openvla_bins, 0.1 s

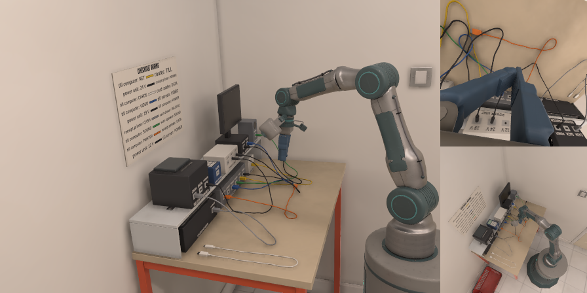R 253 45 1687, -5 96 27, -36 23 -90, 0. Base. Camera 1594, -8 -95 -31

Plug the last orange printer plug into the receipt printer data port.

134 146 135 130 129 123 0 128 128 128
